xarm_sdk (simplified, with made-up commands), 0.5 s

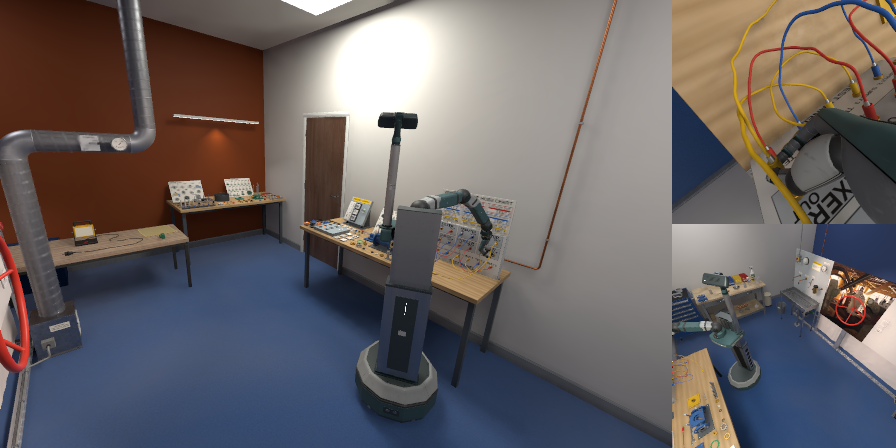R 463 -546 966, -7 -71 -70, 36 63 -69, 2, tips 16 36 124, 15 61 126, 7 45 63. Base. Camera -1689 20 1711, 92 27 -28, 29 -95 5
arm.set_servo_cartesian([463.3, -545.7, 966.4, -135.4, 12.1, 162.1])
arm.set_gripper_position(21)
arm.move_thumb(15.6, 35.7, 124.2)
arm.move_index(15.4, 61.1, 125.5)
arm.move_middle(6.9, 45.0, 62.8)
base.move(0.0, 0.0, 0.0)

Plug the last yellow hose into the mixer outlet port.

arm.set_servo_cartesian([474.1, -552.4, 966.6, -136.9, 9.6, 162.7])
arm.set_gripper_position(0)
arm.move_thumb(15.2, 47.0, 120.6)
arm.move_index(17.3, 48.9, 121.5)
arm.move_middle(6.8, 45.0, 63.1)
base.move(0.1, 0.0, 0.0)
